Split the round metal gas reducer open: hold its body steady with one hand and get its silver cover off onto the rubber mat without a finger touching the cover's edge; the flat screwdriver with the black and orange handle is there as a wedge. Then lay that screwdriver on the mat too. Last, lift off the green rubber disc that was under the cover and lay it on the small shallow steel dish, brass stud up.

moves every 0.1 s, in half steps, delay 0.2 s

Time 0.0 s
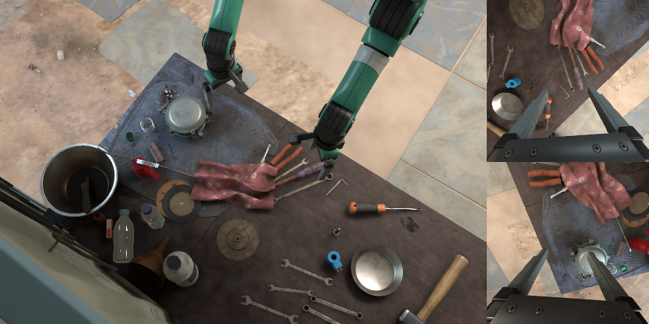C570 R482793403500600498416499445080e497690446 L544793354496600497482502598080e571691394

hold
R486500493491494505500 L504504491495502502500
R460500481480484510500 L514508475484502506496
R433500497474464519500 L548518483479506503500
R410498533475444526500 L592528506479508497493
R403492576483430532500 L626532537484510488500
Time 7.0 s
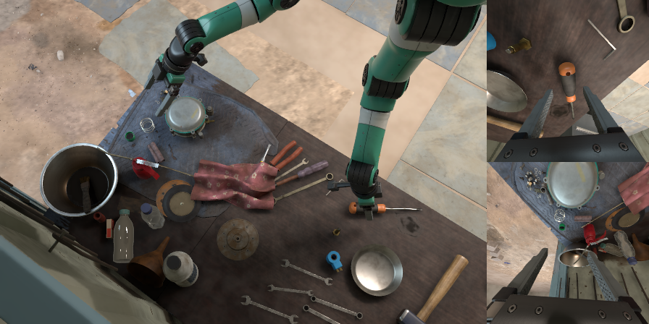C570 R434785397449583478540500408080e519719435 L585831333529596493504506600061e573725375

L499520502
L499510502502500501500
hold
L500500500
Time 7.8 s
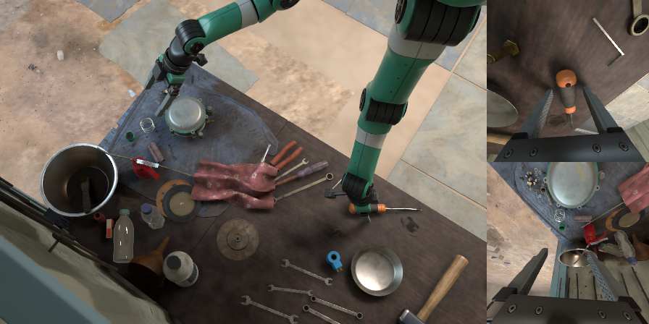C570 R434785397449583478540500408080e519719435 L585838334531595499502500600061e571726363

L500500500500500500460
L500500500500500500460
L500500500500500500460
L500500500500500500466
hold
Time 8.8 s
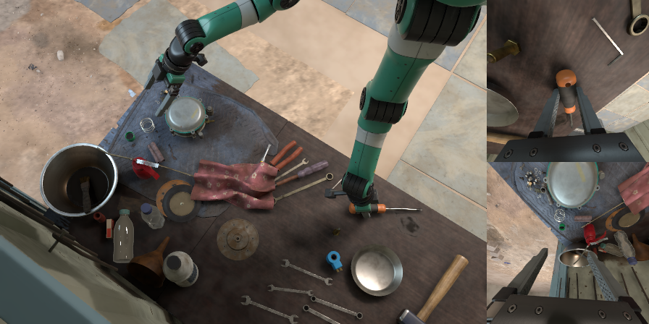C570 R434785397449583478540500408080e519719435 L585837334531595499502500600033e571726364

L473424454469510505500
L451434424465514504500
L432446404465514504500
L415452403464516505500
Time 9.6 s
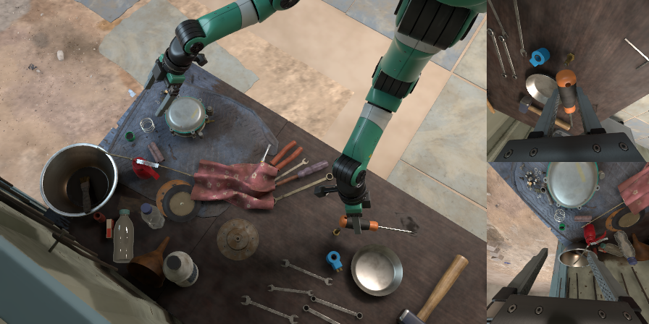C570 R434785397449583478540500408080e519719435 L571818316524591466514531594033e579724378

hold
hold
hold
hold
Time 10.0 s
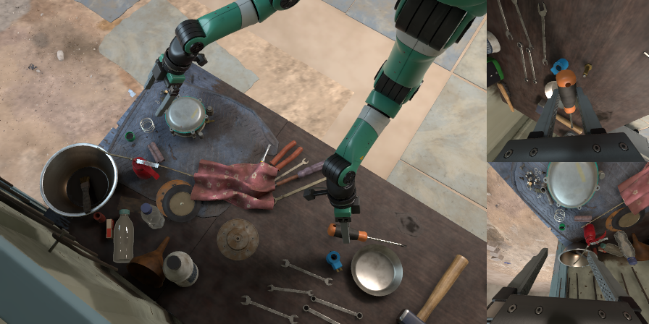C570 R434786397449583478540500408080e519719435 L564815310520589458516539591033e580724376

hold
L502500501
hold
L502500501
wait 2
B498498502
B494493509
B489486519
B483477529
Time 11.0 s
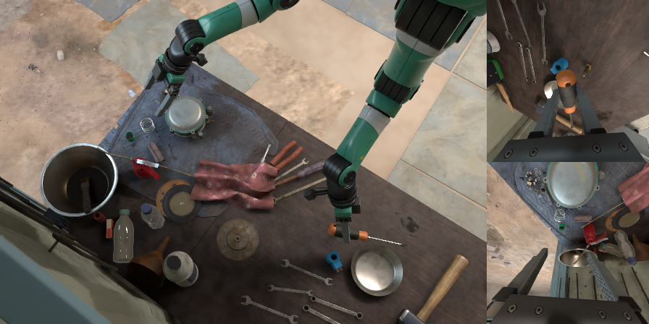C570 R434786397449583478540500408080e519719435 L564815310520589458516539591033e580724376

B477469539
B472463547
B469457555
B466452561
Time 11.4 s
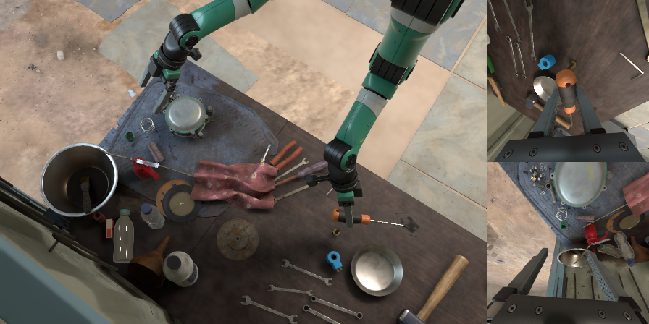C570 R431786400451583474546500411080e512719445 L567815321523589460510539591033e578724391

B463448566
B461445569
B460443572
B459442573
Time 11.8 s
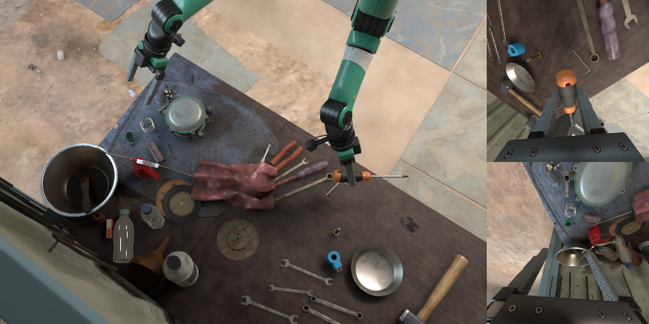C570 R423786405456583467560500420080e495719464 L570815350529589464495539592033e569724422

B460443572
B461445570
B463447566
B466451561
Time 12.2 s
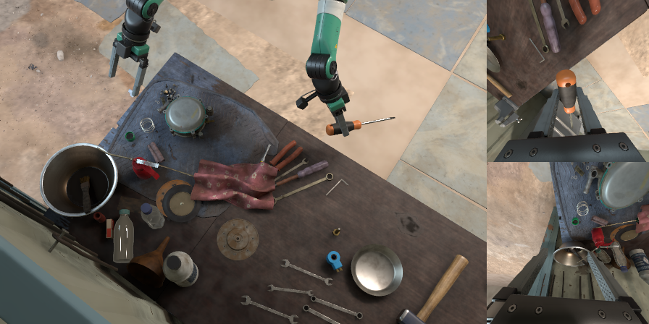C570 R413786410464583458576500435080e470719483 L568815387536589471476539589033e551724458

B469457555
B473464547
B477470539
B483477530
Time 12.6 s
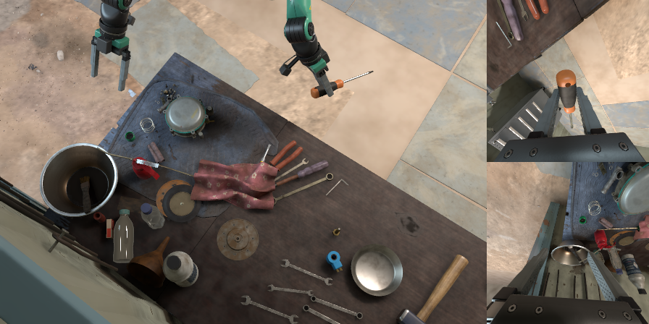C570 R402786412472583452587500450080e446719494 L558815420541589478459539582033e530724484

B489485520
B494493509
hold
hold
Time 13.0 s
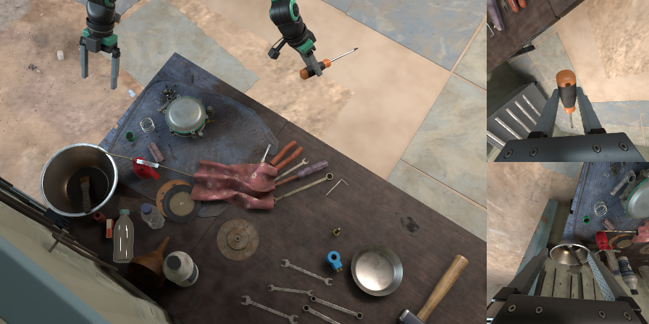C570 R396785412478583449592500460080e433719498 L550815437543589483450539577033e518724496

hold
hold
R510512502499512488500 L476500485501518498500
R521526503499526473500 L449500467504540497500
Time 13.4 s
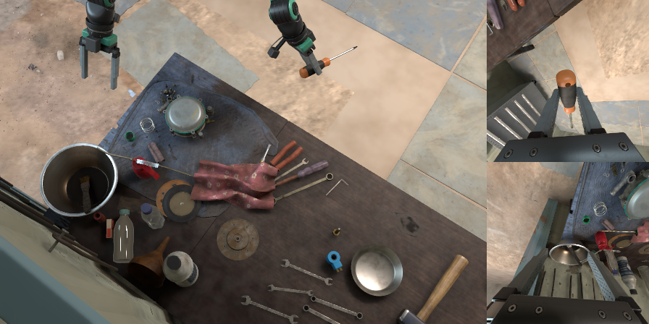C570 R396786412478583449592500461080e432719498 L551815438543589483450539577033e517724497

R537546506497548454500 L408502446508568497500
R547560509499562440500 L378504436510588498500
R557566511501574432500 L353504438512600499500
R558566512502578430500 L339504449510604498500
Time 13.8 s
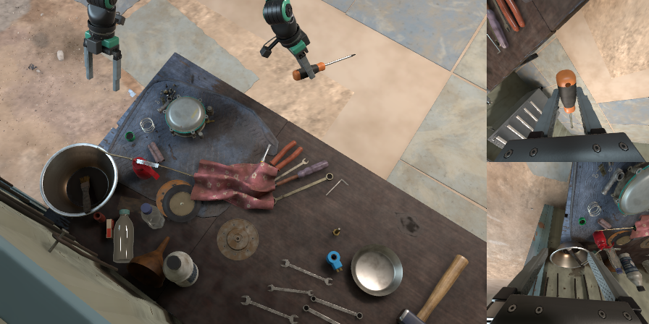C570 R399789413482585451586489449080e431719497 L544815433541588477465538586033e520724496

R559564515506582430500 L331504470510606498500
R559560516508582431500 L328504490509606495500
R558556518512584433500 L328502510509604495500
R558552518514584436500 L330502529507604494500
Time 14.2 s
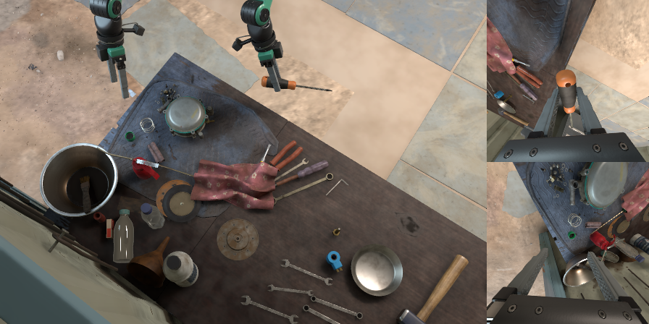C570 R408800415496590456546462419080e429721495 L518815424525589463520533592033e524725492

R557548520520584439500 L335502551505602494500
R556544522523584440500 L343502568505600494500
R554542521526586439500 L352502585505598494500
R553538523527584442500 L364502598503594493500
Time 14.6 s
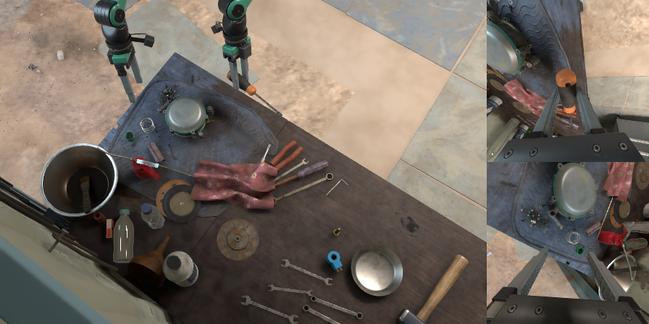C570 R418810418511592462487463408080e427722491 L490816427505590457570528566033e525725487

R544532519525572452500 L382504606503588493500
R535522514521556464500 L400508610502578492500
R522514510513534477500 L421512607502566492500
L441516598502554490500
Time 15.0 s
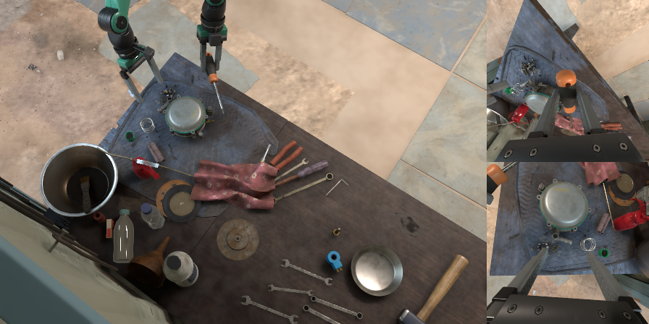C570 R426816422524591467437489423080e426723488 L467816442487591461595523520033e523725483

L458516584502540490500
L471516566502530492500
R501500498500500500500 L482510543500518496500
hold
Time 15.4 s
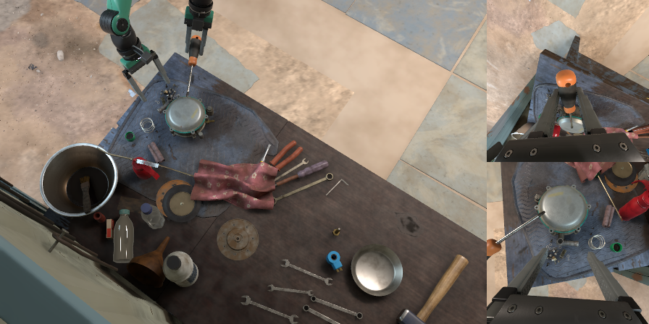C570 R429818423528591468426500433080e426723487 L456819459479592467598517487033e518726481

hold
hold
hold
hold
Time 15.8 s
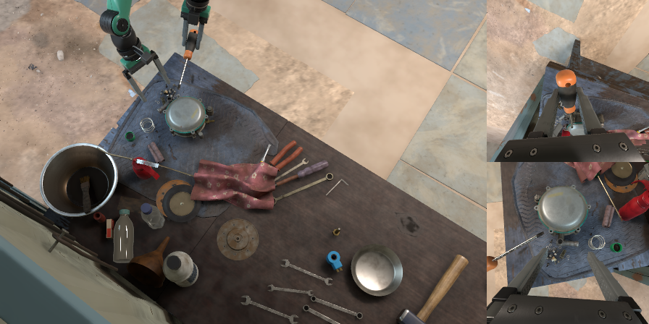C570 R429818423528591468425500433080e426723487 L454820464479593469597515480033e515725482

hold
L499500497
hold
hold
L501498498
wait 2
L500500500
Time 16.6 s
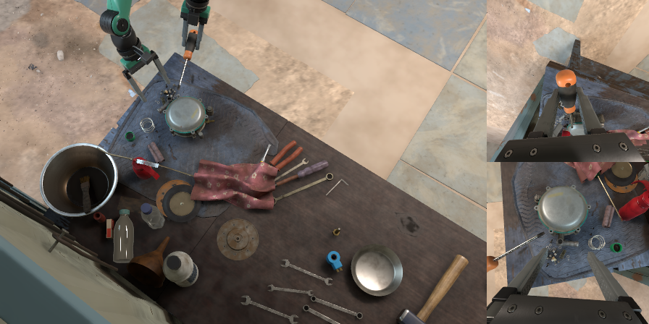C570 R429818423528591468426500433080e426723487 L453820464479593469597515480033e515725482

R504512497 L499504502499500497500
R510534487 L499510502497500492500
R518556480 L498516504497498488500
R522568477 L496518503495498487500
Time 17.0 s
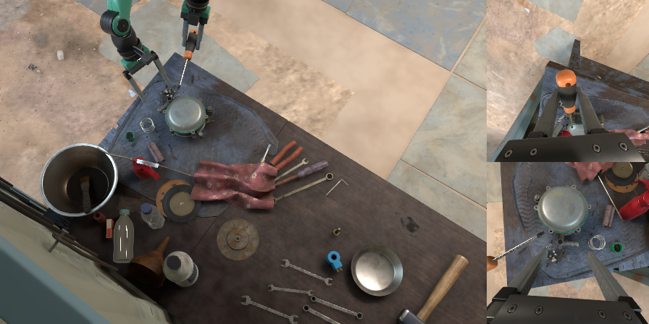C570 R429819423528591468426500433080e426723487 L454820464479593469597515480033e515725482

R521564479500500500496 L498520504496496485500
R517552483 L498518504495498487500
R510536487 L499516502497498488500
R506522492 L497514501496498489500
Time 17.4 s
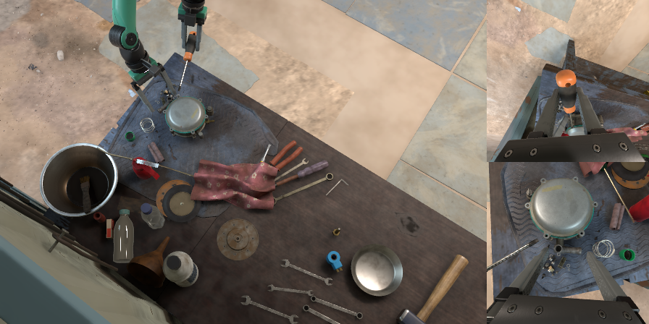C570 R433829419528590468426500433077e421725477 L453823464486593466598508480033e507725482

R504512497 L498512499497498492500
L496510498
R500502500 L499506497
hold
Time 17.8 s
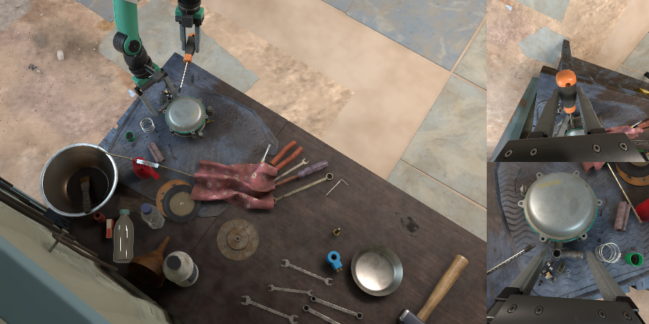C570 R434834418528591468426500433076e420726469 L453826464493593464598501482033e498723483

hold
hold
R500500500500500500460
R500500500500500500460
R500500500500500500460
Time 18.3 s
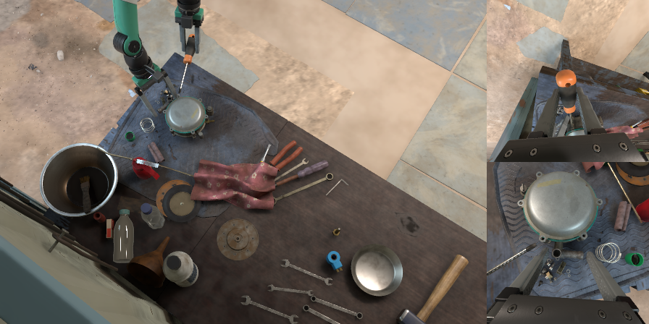C570 R434834418528591468426500433076e420726469 L453826464493593464598500482033e495722484

R500500500500500500460
R500500500500500500490
R500500500500500500490
R500500500500500500490
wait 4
L499500497
L499500493
L499500488
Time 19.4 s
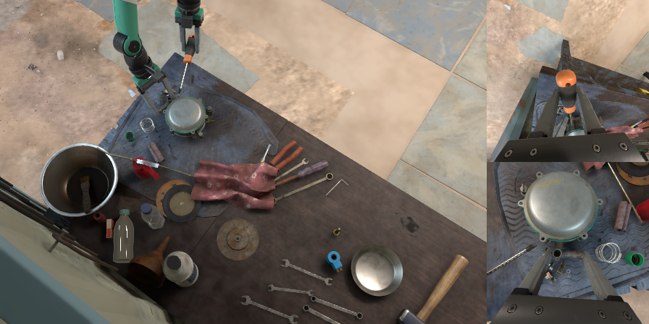C570 R434834418528591469426500433060e420726469 L453826464493593464598500482033e496722484

L497498488
L497498488
L499498488
L498498490
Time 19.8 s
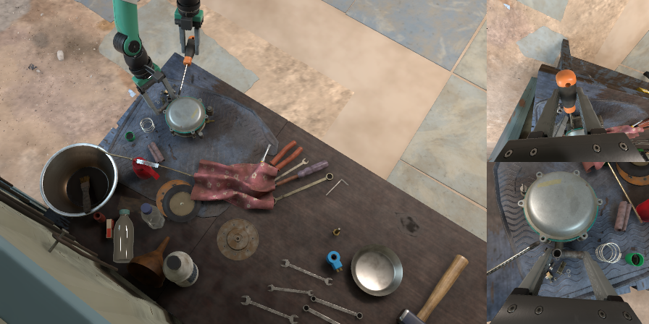C570 R434834418528591469426500433060e420726469 L453826462493593464598500482033e495722483

L499496493
L500492496
L501490498
L501490498
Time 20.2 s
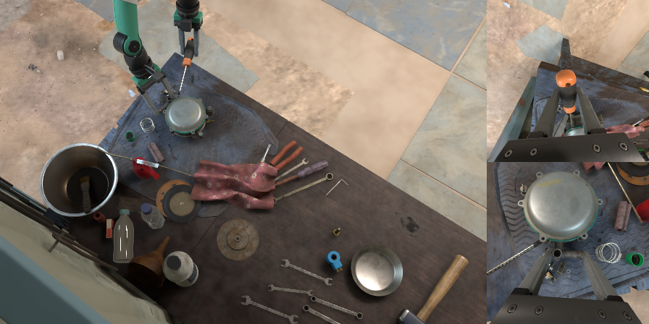C570 R434834418528591469426500433060e420726469 L452826461493593464598500482033e495722482

hold
hold
hold
hold
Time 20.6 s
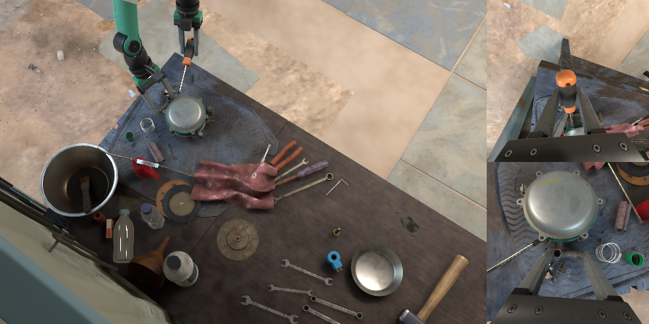C570 R434834418528591469426500433060e420726469 L452825461493593464598500482033e498723482

L505498489
L511498476
L517498468
L519496465
L521496464
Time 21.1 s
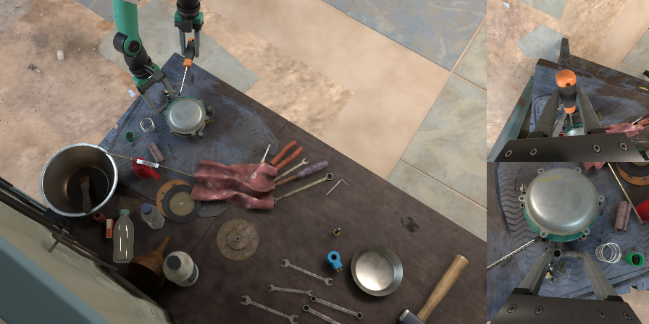C570 R434834418528591469426500433060e420726469 L453824459493593464598500482033e499723482

L525494461498502499500
L527494462
L529494461498504499500
L531496462
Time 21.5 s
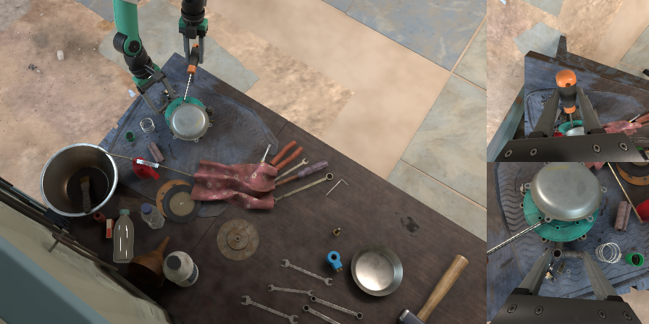C570 R434834418528591469426500433060e420726469 L457824452493593464598500481033e504724480

L534498461499504502500
L536500461
L536502461499504502500
L537502464
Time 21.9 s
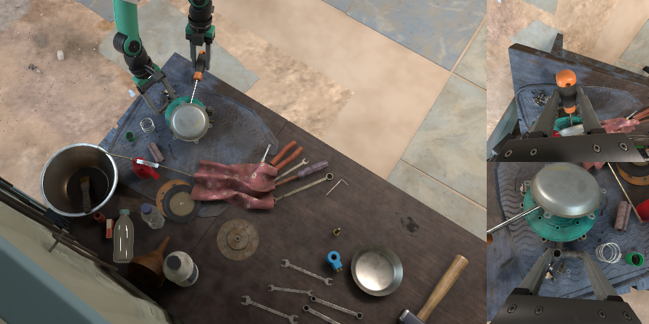C570 R434834418528591469426500433060e420726469 L462823446492593465598500479033e510725479

L537502464498502499500
L538502465498502499500
L537504464
L538504467
